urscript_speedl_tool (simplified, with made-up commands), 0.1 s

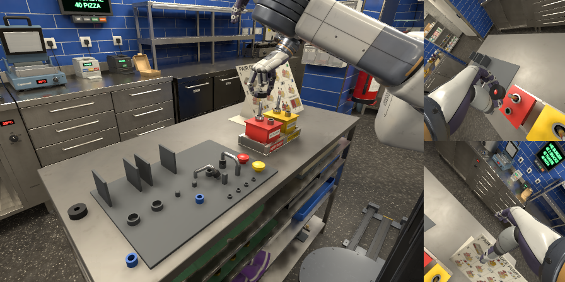R 136 -24 987, 0 100 0, -86 0 51, 96, tips 15 -12 123, 21 106 124, 4 106 125, -13 107 122, -28 104 102. L 171 203 779, 0 100 0, 97 0 25, 34, tips 15 -22 124, 24 -71 125, 6 -70 125, -10 -43 56, -22 -42 51. Base. Camera 421, 0 45 89, 100 0 0

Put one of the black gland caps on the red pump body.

right: speedl(in_tool([0.000, 0.000, 0.000, 0.00, 0.00, 0.00]), a=5)
right: rq_move(0)
right: set_thumb([0.000, 0.000, 0.000])
right: set_index([0.000, 0.000, 0.000])
right: set_middle([0.000, 0.000, 0.000])
right: set_ring([0.000, 0.000, 0.000])
right: set_little([0.000, 0.000, 0.000])
left: speedl(in_tool([0.020, 0.011, 0.014, 0.00, 0.00, 0.00]), a=5)
left: rq_move(204)
left: set_thumb([0.000, 0.000, 0.000])
left: set_index([0.000, 0.000, 0.000])
left: set_middle([0.000, 0.000, 0.000])
left: set_ring([0.000, 0.000, 0.000])
left: set_little([0.000, 0.000, 0.000])
set_base([0.000, 0.000, 0.00])
